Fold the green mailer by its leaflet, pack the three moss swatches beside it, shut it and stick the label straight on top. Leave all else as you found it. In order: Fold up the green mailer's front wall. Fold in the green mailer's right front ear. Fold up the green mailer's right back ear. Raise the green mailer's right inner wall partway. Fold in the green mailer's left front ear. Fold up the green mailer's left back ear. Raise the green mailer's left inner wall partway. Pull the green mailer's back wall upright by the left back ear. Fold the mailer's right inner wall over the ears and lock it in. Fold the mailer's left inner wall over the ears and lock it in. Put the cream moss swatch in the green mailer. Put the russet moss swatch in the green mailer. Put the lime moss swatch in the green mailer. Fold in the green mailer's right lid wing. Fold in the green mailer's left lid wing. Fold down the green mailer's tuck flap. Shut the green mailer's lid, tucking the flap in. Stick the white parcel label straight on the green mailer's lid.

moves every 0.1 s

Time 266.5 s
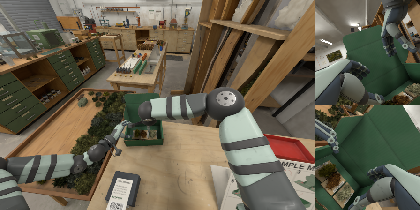C543 R482625342500600498495502600074t513496604i518583605m503584605r490584603e540548300 L457634338557568546499557418057t512495605i518426606m503426605r489425602e378582268 E500543

R497453493497500500500i500494500m500495500r500496499 L502498499t500501500i500499500m500501500r500501500
R497452494497500500500m500495500r500497500e497471483 L512490499498503499500t500498500i500502500m500505500r500505500
R497452494497500500500t500502499e494468479 L525479499495507497500t500494500i500506500m500508500r500508500
R498454494497500500500t500499500m500499500e493468477 L533472499493509495500t500491500i500509500m500505500r500505500
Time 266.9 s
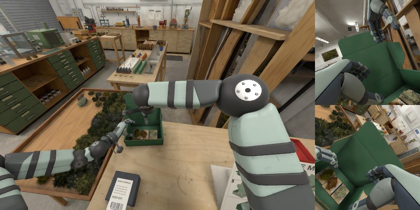C543 R481605340501600494495506600068t513498605i518579605m503579605r490580602e540536293 L464629338562568539495553416049t512492605i518430606m503432605r490431602e379579270 E500543

R501456496497500500500t500505501i500497501m500499500e495473478 L535470500493510495500t500491500i500505500m500505500r500505500
R505460498497500500500t500502500i499500500 L532470502493510495500t500498500i500503500m500504500r500505500
R509465499497500500500t500503500i500498500 L527467504493509495500t500497500i500503500r500504500
R512469503t500506500i500496500m500498500 L518461508493505496500t500498499i500504499
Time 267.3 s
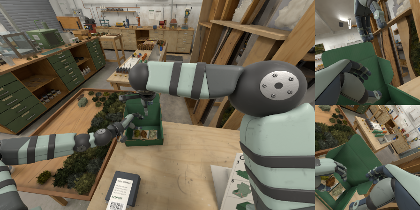C543 R483589339501599490495510599064t513501605i517577605m503578605r490579602e539526285 L476616339571567523487545412038t512487605i518435606m503436605r490436602e382569274 E500543

R513474508498500500500t500499500i500501500m500501500 L508455512493501497500t500500499i500502500
R512480516t500499500m500501500 L500450515492498498500t500499500
R509485524499500500500 L495447517492498498500t500499500
R507489533499501500500 L492446518492498498500
